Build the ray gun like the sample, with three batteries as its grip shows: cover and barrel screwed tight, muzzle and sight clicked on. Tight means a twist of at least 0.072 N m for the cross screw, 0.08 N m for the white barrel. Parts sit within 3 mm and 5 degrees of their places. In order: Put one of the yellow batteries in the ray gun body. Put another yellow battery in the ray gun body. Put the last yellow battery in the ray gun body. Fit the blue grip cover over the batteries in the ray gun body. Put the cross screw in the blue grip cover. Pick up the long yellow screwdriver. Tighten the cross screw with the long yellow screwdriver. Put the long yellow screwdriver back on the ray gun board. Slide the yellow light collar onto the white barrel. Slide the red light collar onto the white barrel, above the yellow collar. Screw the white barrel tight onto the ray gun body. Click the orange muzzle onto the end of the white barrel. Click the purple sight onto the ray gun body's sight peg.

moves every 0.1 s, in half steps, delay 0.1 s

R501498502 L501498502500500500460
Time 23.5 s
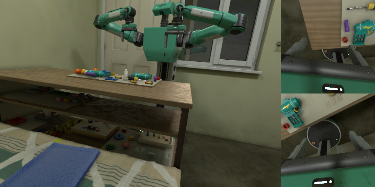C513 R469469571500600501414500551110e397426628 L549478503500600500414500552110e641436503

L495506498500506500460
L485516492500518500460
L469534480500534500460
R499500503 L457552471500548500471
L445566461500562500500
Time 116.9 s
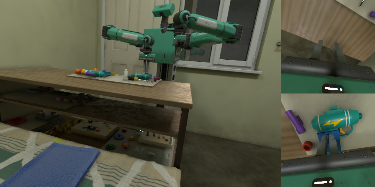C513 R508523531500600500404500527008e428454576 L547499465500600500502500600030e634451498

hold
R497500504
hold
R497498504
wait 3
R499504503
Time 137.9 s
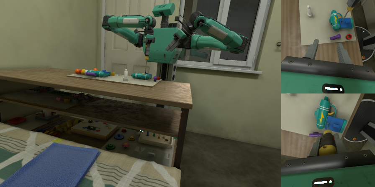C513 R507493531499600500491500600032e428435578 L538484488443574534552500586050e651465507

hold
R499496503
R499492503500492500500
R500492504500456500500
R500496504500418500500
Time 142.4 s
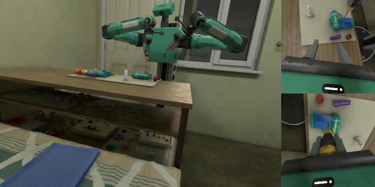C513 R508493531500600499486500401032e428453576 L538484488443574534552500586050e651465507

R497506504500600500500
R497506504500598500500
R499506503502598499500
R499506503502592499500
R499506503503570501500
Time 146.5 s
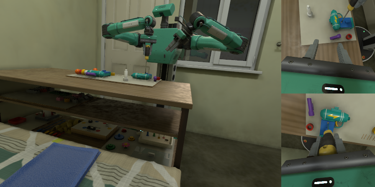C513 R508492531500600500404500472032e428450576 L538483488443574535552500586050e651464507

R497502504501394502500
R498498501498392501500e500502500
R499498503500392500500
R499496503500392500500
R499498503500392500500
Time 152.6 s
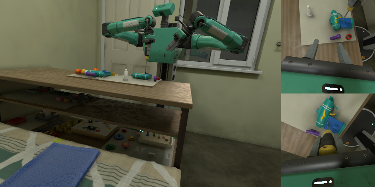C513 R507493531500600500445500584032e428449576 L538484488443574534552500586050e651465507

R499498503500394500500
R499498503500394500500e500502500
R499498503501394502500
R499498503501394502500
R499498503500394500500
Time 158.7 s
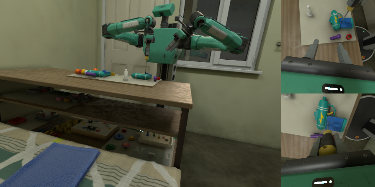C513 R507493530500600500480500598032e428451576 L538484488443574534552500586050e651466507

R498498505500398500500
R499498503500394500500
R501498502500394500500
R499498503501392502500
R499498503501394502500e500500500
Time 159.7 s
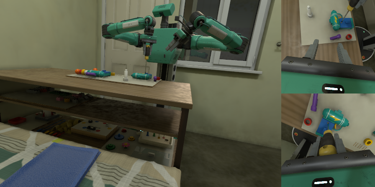C513 R507493531500600500416500446032e428451576 L538484488443574534552500586050e651466507

R499498503500392500500e500504500
R499498503500394500500
R499496503498394501500
R499498503498394501500
R499498503500394500500
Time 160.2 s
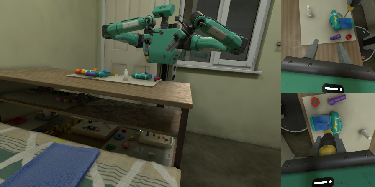C513 R507493531500600500498500400032e428453576 L538484488443574534552500586050e651467507

R499498503501392502500
R499498503501394502500e501504497
R499498503500392500500 Le500494500
R499498503500392500500e498502501
R499502503500392500500e496476505
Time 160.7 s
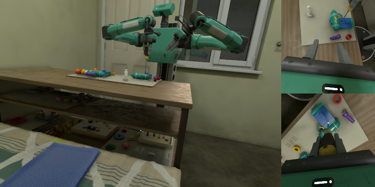C513 R507493531500600500582500443032e428455576 L538484489443574534552500586050e651466507

R498496501500394500500
R499496503500400500500e500492500
R499498503500436500500 Le494504497
hold
R499500503500496500500
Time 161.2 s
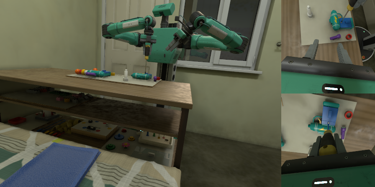C513 R507493531500600500600500507032e428452576 L538484488443574535552500586050e651466507

hold
hold
hold
R499506503
R499512503499506498500
R499514503500540500500
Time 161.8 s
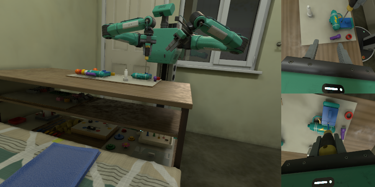C513 R507494531500600500600500505032e428452576 L538484488443574534552500586050e651466507

R499512503500576500500
R499510503500594500500
R499508503500598500500
R499508503500598500500
R499506503500598500500
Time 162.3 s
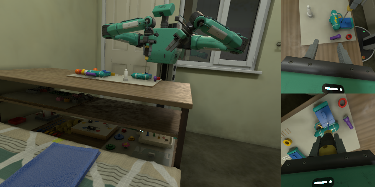C513 R507494531500600500574500433032e428452576 L538484488443574534552500586050e651466507

R499506503500588500500
R499506503500560500500
R499506503500542500500
R497506504500534500500
R497506504500534500500
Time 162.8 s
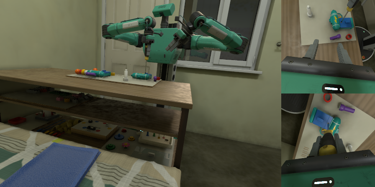C513 R507494531500600500529500404032e428452576 L538484488443574534552500586050e651466507

R499506503500532500500
R499506503500532500500
R499506503500552500500
R499508503500578500500
R499506503500592500500
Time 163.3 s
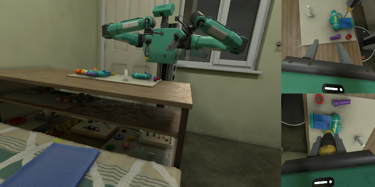C513 R507494531500600500485500401032e428452576 L538484488443574534552500586050e651466507

R499506503500596500500
R499508503500598500500
R499506503500600500500
R499506503500594500500
R497506504500570500500
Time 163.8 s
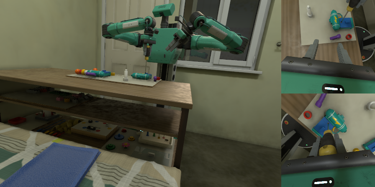C513 R507494530500600500415500448032e428451576 L538484488443574534552500586050e651466507

R497506504500546500500
R499506503500534500500
R499506503500534500500
R499506503500532500500
R499506503500532500500
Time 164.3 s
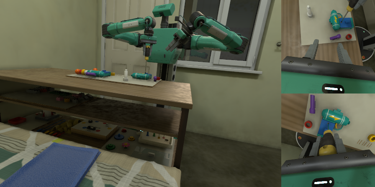C513 R507494531500600500402500481032e428451576 L538484488443574534552500586050e651466507

R499506503500544500500
R499506503500570500500
R499506503500590500500
R499506503500596500500
R499506503500600500500
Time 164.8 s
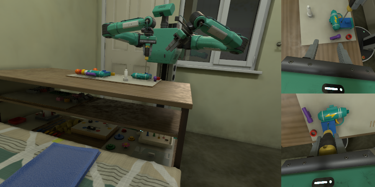C513 R507494530500600500410500543032e428450576 L538484488443574534552500586050e651466507

R497506504499600498500
R497506504499598498500
R499506503500598500500
R499506503500600500500
R499506503500574500500
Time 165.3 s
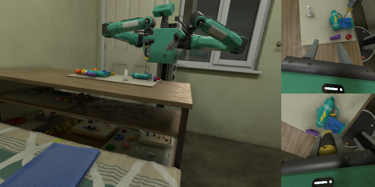C513 R507494530500600500477500597032e428449576 L538484488443574534552500586050e651466507

R499506503500536500500
hold
hold
R499494503
R499492503499494498500
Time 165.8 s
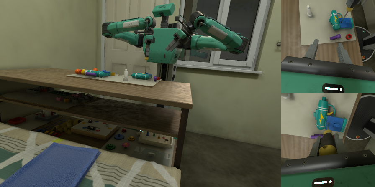C513 R507494530499600500493500600032e428449576 L538484488443574534552500586050e651466507

R500492504500458500500
R498496505500418500500
R500498504500398500500
R499498503500392500500
R499498503500392500500
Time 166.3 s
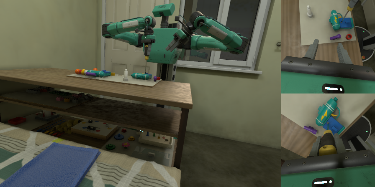C513 R507493531500600500430500572032e428451576 L538484488443574534552500586050e651466507

R499498503501394502500e500502500
R499498503501394502500
R499498503500394500500
R499498503500394500500
R499498503500394500500
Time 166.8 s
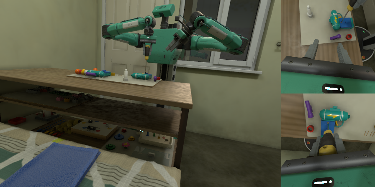C513 R507493531500600500402500483032e428453576 L538484488443574534552500586050e651467507

R499498503500392500500e501504497
R499498503500392500500 Le497498499
R500498504500394500500
R500502504500392500500
R498496501498394501500e499478503
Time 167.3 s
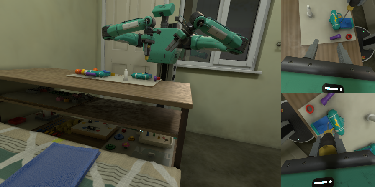C513 R507493531500600500461500408032e428455576 L538484488443574534552500586050e651466507

R499498503498394501500e497466504 Le496498497
R499496503500394500500
R499496503500394500500
R499500503500392500500e500506500
R499498503500394500500
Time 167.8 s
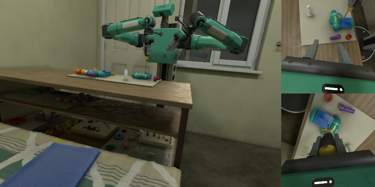C513 R507493531500600500554500416032e428452576 L538484488443574534552500586050e651466507

R499498503498394501500
R499496503498394501500
R499498503500394500500
R499498503500402500500e500502500
R499500503500436500500
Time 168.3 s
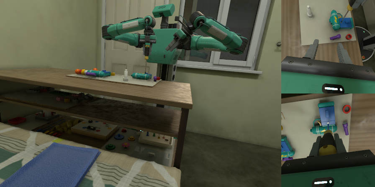C513 R507493531500600500600500495032e428454576 L538484488443574534552500586050e651467507

R499498503500474500500
hold
hold
hold
R499506503
R499512503500506500500
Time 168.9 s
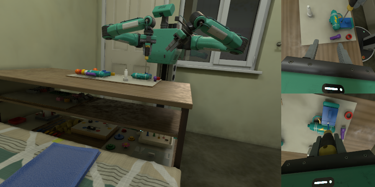C513 R507494531500600500600500507032e428454576 L538484488443574534552500586050e651467507

R499514503500540500500
R499512503500576500500
R499510503500594500500
R499508503500598500500
R499508503500600500500
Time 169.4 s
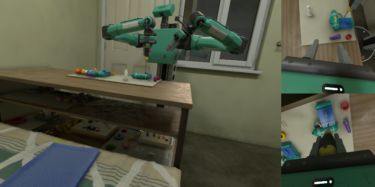C513 R507494531500600500585500447032e428454576 L538484488443574534552500586050e651467507

R499506503500600500500
R499506503500586500500
R499506503500562500500
R499506503500542500500
R499506503500534500500
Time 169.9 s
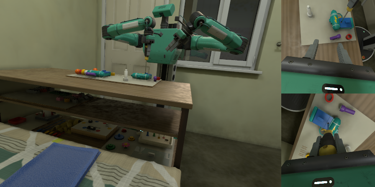C513 R507494531500600500534500406032e428453576 L538484488443574534552500586050e651467507

R499506503500532500500
R499506503500532500500
R499506503500534500500
R499506503500552500500
R499506503500576500500
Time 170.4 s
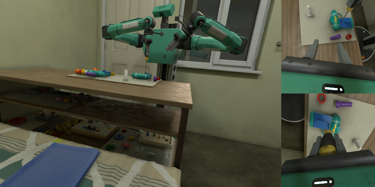C513 R507494531500600500500500400032e428453576 L538484488443574534552500586050e651467507

R499504503500592500500
R499506503500598500500
R499506503500600500500
R499506503500598500500
R499506503500594500500
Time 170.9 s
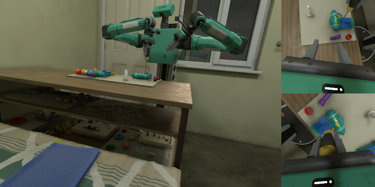C513 R507494531500600500424500435032e428453576 L538484488443574534552500586050e651467507

R499498503500464500500
hold
hold
hold
hold
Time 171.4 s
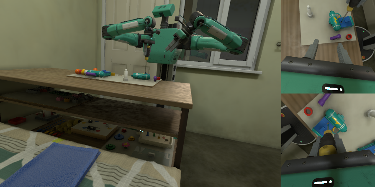C513 R507494530500600500435500424032e428454576 L538484488443574534552500586050e651467507

R499500503
R499506503
R499510503500506500500
R499510503500516500500
R499508503500524500500
R499506503502526499500
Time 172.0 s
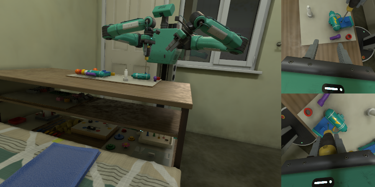C513 R507494531500600499430499428032e428453576 L538484489443574534552500586050e651467507

R499506503500522500500
hold
hold
hold
R499498503 L483496511
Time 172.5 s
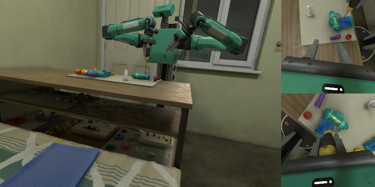C513 R507494531499600499423499437032e428453576 L538484488443574534552500586050e651467507

R498490501501500497500 L463494524
R494478501497498495500 L436492541
R484468499493496490500 L415490554
R461470496482490478500 L396488564e422502460
R438478490470482464500 L385486570e410498457
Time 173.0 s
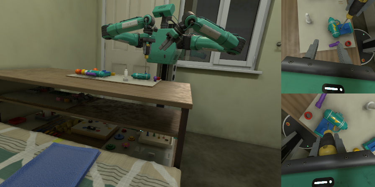C513 R505490530505600496424501435032e422454581 L523482497443574535552500586050e638468500

R416490486461476453500 L384486571e400496460
R408494485457474448500 L386488572e394498466
R414496487458476450500 L394490565e397498473
R426496489464480458500 L410496557e408498481
R448498491472484469500 L439510539e435502489
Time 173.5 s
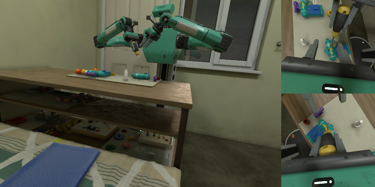C513 R484487526549581468441504419032e400476612 L493480515443575534552500586050e611466492

R468496495481490481500 L467518522
R485498497490494490500 L488514511
hold
R503498501
hold
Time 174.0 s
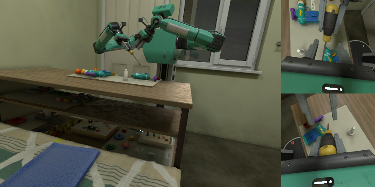C513 R477487525561570463447502415032e399482619 L486483519443574534552500586050e607467491

hold
hold
R504498503 L503498501
hold
hold
hold
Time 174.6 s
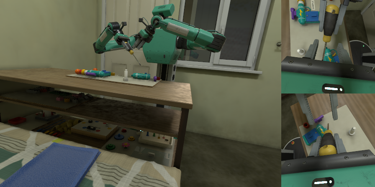C513 R478487525561570463447502415032e399482619 L487483519443574534552500586050e607467491

Re503494501 L490508503e491498500
L480518506
L474526511498502501500
R501502502 L473532514
L474528516
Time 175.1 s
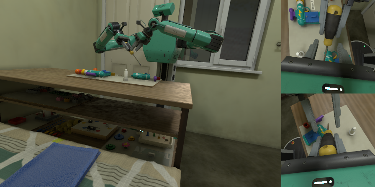C513 R478487525561570463447502415032e399481619 L482488521443574535552501585050e603469491

L481524515
L491514509
hold
hold
L501498502500500500460
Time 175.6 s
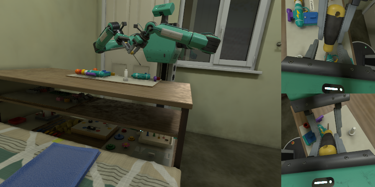C513 R478487525561570463447502415032e399481619 L479491523443574535552501585050e600470491

L501498502500500500460
L501498502500500500462
hold
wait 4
R502498504500500500522
hold
